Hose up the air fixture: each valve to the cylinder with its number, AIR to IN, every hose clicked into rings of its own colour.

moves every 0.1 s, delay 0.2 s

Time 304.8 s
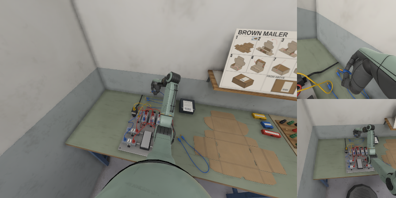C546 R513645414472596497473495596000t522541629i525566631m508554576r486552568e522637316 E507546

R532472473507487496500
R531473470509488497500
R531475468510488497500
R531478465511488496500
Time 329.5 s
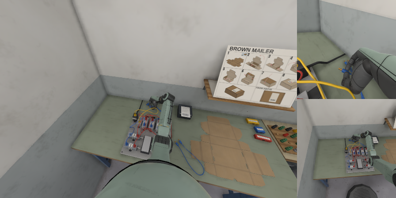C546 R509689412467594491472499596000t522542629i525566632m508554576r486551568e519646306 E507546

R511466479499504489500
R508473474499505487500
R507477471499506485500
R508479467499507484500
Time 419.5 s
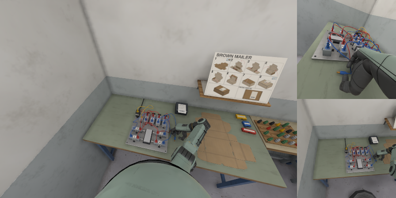C546 R562722352480595475420499560015t522532629i523580630m508552589r487548579e545647291 E507546

R500512500
R500510500
R500507500
R500504500
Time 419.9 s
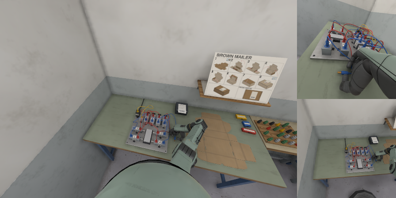C546 R560727353479594472420500559015t522532629i523580630m508552589r487548579e547644294 E507546

Ri499501500
hold
hold
hold
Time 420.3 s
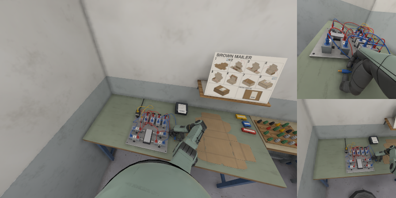C546 R560729353480594472420500559015t522532629i523580630m508552589r487548579e547644295 E507546

Rt500503500i500497500
Rt500505500i501495500
hold
Ri501495500
Ri500495500
Rt499501500i500495500
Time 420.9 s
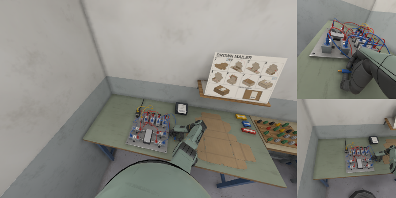C546 R560729353480594472420500559009t523536629i524577630m508552589r487548579e547644295 E507546

Rt499502500i500495500
Rt500503500i501495500
Rt500503500i501495500
Rt500504500i501495500
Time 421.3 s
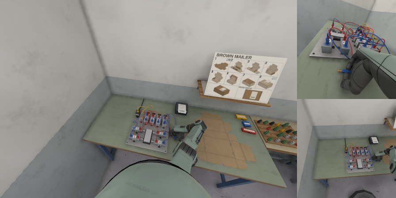C546 R560729353480594472420500560005t522538629i524571631m508552589r487548579e547644295 E507546

Rt500502499i500497498
Rt501506498i501494497m500500497r500501497
Rt501509496i502491495m500500496r500500496
Rm500500496
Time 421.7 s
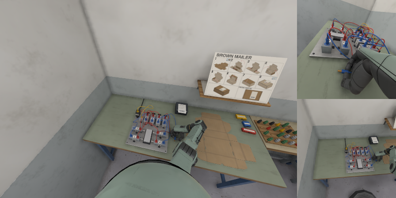C546 R560729353480594472420500560001t522540629i525568631m508552589r487548579e547644295 E507546

Rm500500496r500500497
Rt500508497i500493497m500500496r500500497
Rt500505498i500496498m500500496r500500497
Rt500506498i500495498m500500496r500501497
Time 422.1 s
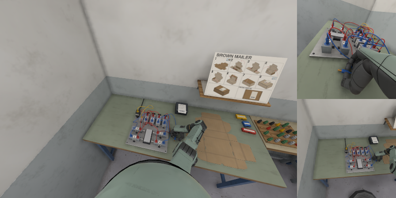C546 R560729353480594472420500560000t523540629i526566630m508552585r487548576e547644295 E507546

Rt500507497i501494497m500500496r500501497
R500497501t500508496i501493496m500500497r500501497
R500487501t501509496i502492496m500501497r500501497
R501478502500502499500t501507497i501494497
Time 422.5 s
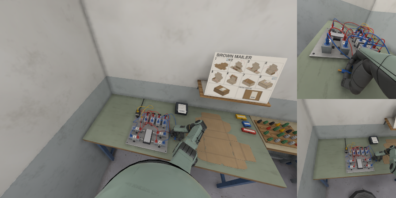C546 R560729353480594472420500559000t522540629i525566631m508552579r487549571e547644295 E507546

R504473503498505495500t501506498i501495498m500501499r500502498
R506471503496508492500i501494497
R506471505496512489500t500508497i501493497
R506472506495515487500t500509496i501492496
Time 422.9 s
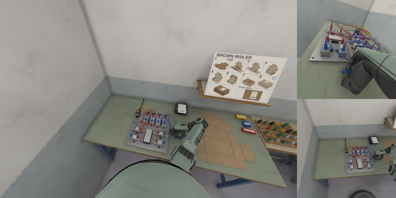C546 R561720354482594472422504562000t522540629i525566631m508553576r487551568e544648291 E507546

R503470508495516485500t501509496
R497468509495517483500
R489468510495517481500
R480468512496516481500
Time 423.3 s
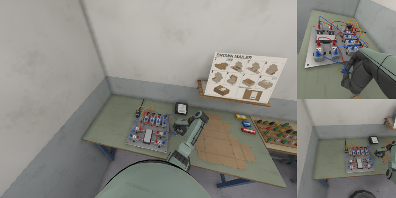C546 R564707357495595468440522577000t522541629i525566631m508554576r487552567e537653287 E507546

R470469513497515480500
R462472514498514480500
R456475514499511481500
R453479513500509482500
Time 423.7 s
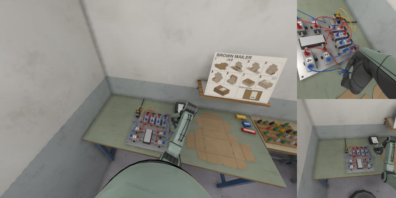C546 R556693361514592462471540587000t522541629i525566631m508554576r487552567e525657286 E507546

R451482512502508483500
R450484511503507484500
R449488509503506485500
R448492508504505486500
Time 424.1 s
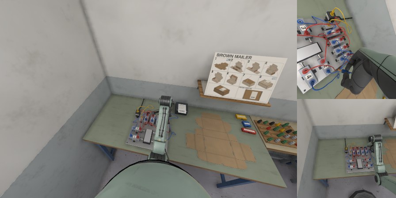C546 R537683367533585460497544590000t522541629i525566631m508554576r487552567e511658288 E507546

R447497506506504487500
R447502505507504487500
R448509504508503487500
R449514503508502488500
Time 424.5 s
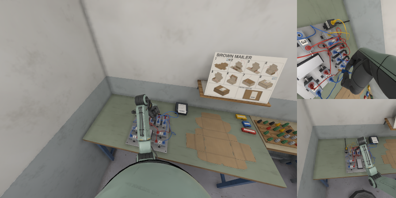C546 R517678370546580461512537592000t522541629i525566631m508554576r487552567e497658288 E507546

R451519501509501488500
R452521500510501489500
R453525499511500490500
R455527499511499491500
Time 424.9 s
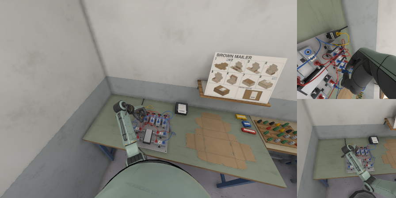C546 R492684372562573470523519595000t523541629i525566631m508554576r487552567e486658285 E507546

R467530498508499493500
R483533499504499497500
R495531499
R501523499
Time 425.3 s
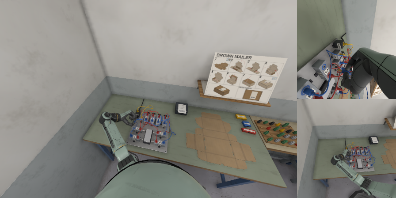C546 R473695372572566481525501597000t523541629i525566631m508554576r487552567e477657283 E507546

R502513499
Rt500507497i501493497
Rt500505498i501496498
R500500500500500500500t500504498r500500501
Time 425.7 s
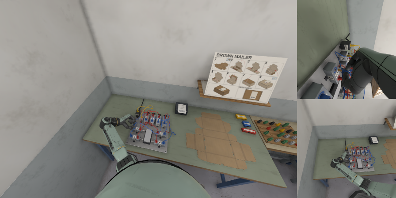C546 R472706372573566482524500597000t523541629i525566631m508554576r487552567e476657282 E507546

Rm500500501r500499502
Rm500500502
hold
R501500500502500500500
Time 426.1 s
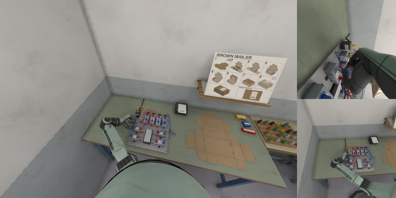C546 R472706372572566482524500597001t522540629i525566631m508554576r487552568e476657282 E507546

R504502497511500497500
R508504495519500495500
R506505496515500496500t500505498
R502506499t501507497i501494497m500500499
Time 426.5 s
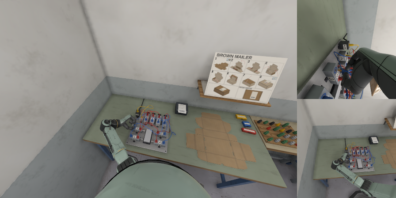C546 R474707371574566489524489596001t522540629i525566631m508554578r487551569e477658280 E507546

R500506500t500506498i500495498r500500499
R500505501t500505498
R501503501i501495498m500500501r499500500
R502502500r500500501
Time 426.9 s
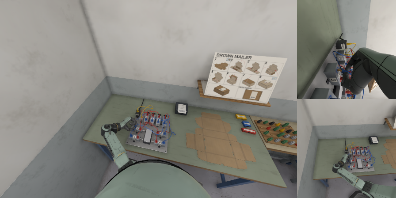C546 R475709371576565495524479595000t522540629i525566631m508554577r487551568e479660277 E507546

R501502499
R499502500
R495502501
R493501501
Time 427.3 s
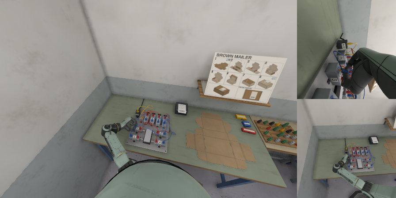C546 R475710371576565495524479595000t522540629i525566632m508554578r486551569e479660277 E507546

R493501501t502506497i501494497
R492501502t502507497m500500499r500500499
R493501502t502508496i501493496
R496500502t503509496i502492496m500500498r500501499
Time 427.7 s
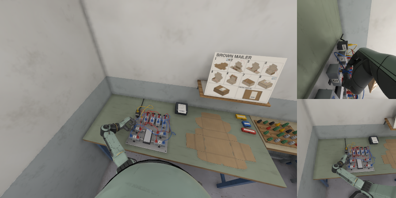C546 R473710372576565495524479595000t520540629i525566632m508554578r487551569e477659278 E507546

Ri502491495
Rt503510496
Rr500500499
hold
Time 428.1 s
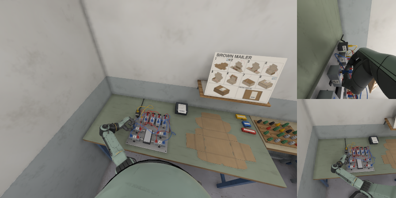C546 R471710372576565495524480595000t520541629i525566632m508554576r487552568e476658279 E507546

hold
hold
hold
hold
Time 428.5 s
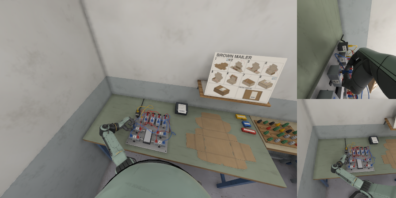C546 R471710372576565495524480595000t520541629i525566632m508554576r487552567e476658279 E507546

hold
hold
hold
hold
R498501501t504516492i503486491m500500501r500500501
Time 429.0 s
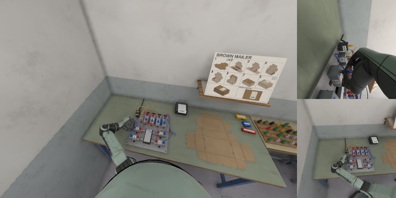C546 R471710372576565495524480595000t520541629i525566632m508554576r487552567e476658279 E507546

R497501501t505524486i504479485r500499502
R498501501t506527484i506477483r500500501
R498502501i506476483
R498503502i506476482m500501499r500501499
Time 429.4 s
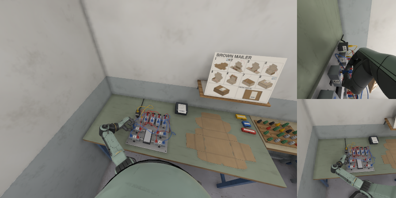C546 R470711372576565495524480595000t520541629i525566632m508553577r487551568e475658279 E507546

R499503502
R499503502
R499503502
hold
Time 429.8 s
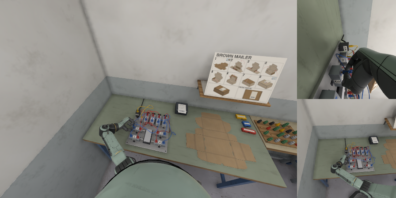C546 R470711372576565495524480595000t520541629i524566632m508554576r487552568e475658280 E507546

hold
R500501501t503514493i503486492
R500500500t501500500i500499500
R500499501t500499500i500501500
R501498501500499500500t500499500
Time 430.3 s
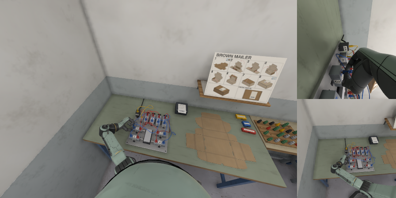C546 R470711372576565495524480595000t520541629i524566632m508554576r487552568e475658280 E507546

R503494500496495500500t500499500i500501500
R504489499492491501500t500499500i500502500
R505487499491489501500t500495499i499505499m500500501r500500501
R504487500491489501500t501494499i499508499m500499506r500498505
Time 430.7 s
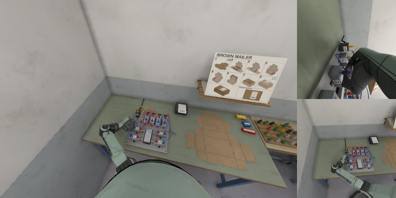C546 R471710372576565496520482596002t520540630i524567632m508554576r487552568e477659278 E507546

R502493500494493500500t501497500i499506499m500500507r500499506
R501498500t502501500m500500507r500499506
Rt501503500m500500506r500499506
Rm500500503r500498505
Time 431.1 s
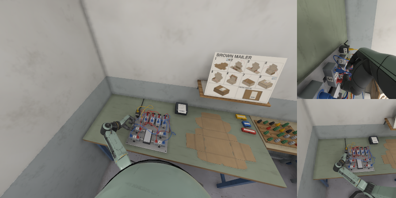C546 R472706372575566499506495600011t521535629i524575631m508554581r487551572e482662273 E507546

Rt500502500m500500503r500498504
Rt500501500r500499502
Rt500501500i501496500m500499503
R500501500t500503500i501494500
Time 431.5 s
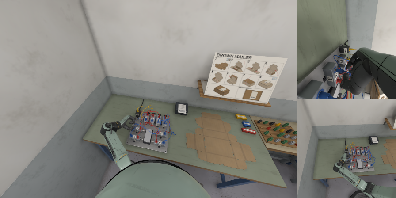C546 R472705372576565499506495600008t522537629i523576631m508554586r487549578e482662273 E507546

R500502500t500503500i501494500
R500502500t500503500i501494500
Rt500503500i501494500
R500501500t499503499i500494499
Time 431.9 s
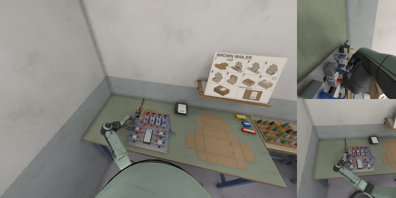C546 R472706372576565499506495600003t523539629i524571631m508553589r487548580e482662273 E507546

Rt499504500i500494499
R500501500t500504500i501495499
R500502500t500505500i501495499
R500505500t501503498i501497498
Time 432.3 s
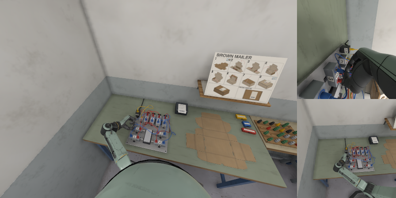C546 R472706372576565499506495600000t522543629i525564631m508553589r487548580e482662273 E507546

R501507500t502513493i502488492m500500498r500500498
R501509500t504522487i504480485m500500496r500500496
R501511499t505526484i505477482
R502512499m500500496r500500496
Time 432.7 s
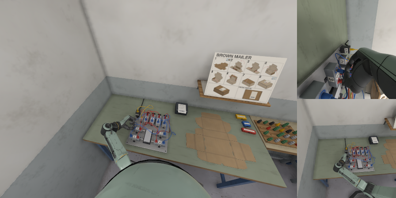C546 R472707372576565499506494600000t521544629i526563631m508553589r487548579e481662274 E507546

R502512499i505478484m500500496r500500497
R502514498t507523486i505479485m500500496r500500497
R502515498t506521488i504480487m500500496r500501497
Rt506519489i504481488m500500496r500501497
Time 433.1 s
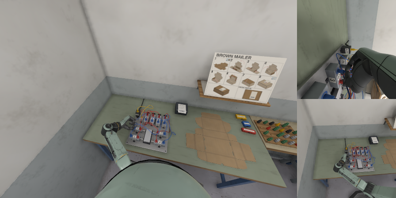C546 R472708373575566500506494600000t519546628i525561630m508553583r487548574e481661275 E507546

Rt506518490i504483489
R503515498t506515492i503485491m500501499r500501498
Rt506513494i503487493r500501500
R502512498t505510495i502490494m500500501
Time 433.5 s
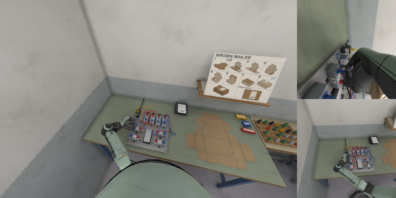C546 R471709373575566500506493600000t518546628i525562629m508553578r487550570e481661275 E507546

R501505499500500500500t504500500i500502499m500500502r500499504
R501500500t503484502i497520502m500499508r500499507
R500499500t503478503i496523502m500500507r500499507
R500498500t503478503i497524502m500500504r500499506
R500497500t501488501i499512500m500500505
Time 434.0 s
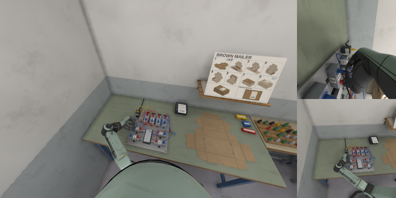C546 R472708372574567500506493600000t520542628i525567630m508553582r487549574e482662273 E507546

R499493500t500496499i499505500
R496487500
R491480500
R484471501
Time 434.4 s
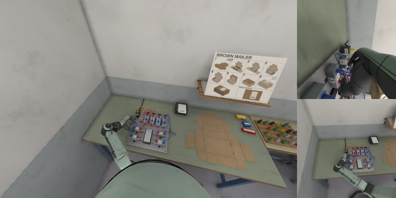C546 R472707372575566500506493600031t522522631i522590631m508553588r487548580e482662274 E507546

R482464501
R484459503500501501500
R487460507499502504500
R486468510497503507500
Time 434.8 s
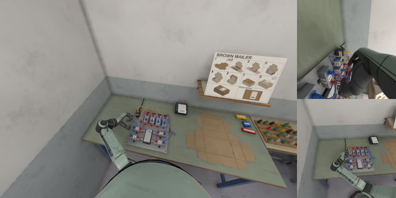C546 R466694373575566500506493600031t522522630i522590632m508553590r487548580e478660275 E507546

R485480512497503508500
R486491512497502508500
R489498508497501506500
R495500504
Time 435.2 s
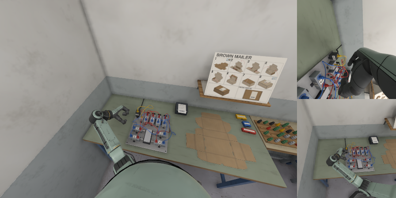C546 R459681376568573496510497599031t522522630i522590632m508553590r487548580e472656283 E507546

R499500500500500501500
hold
hold
hold
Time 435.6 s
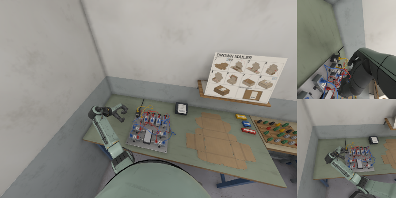C546 R456680378564576493511500599031t522522630i522590632m508553590r487548580e471653286 E507546

hold
hold
hold
hold
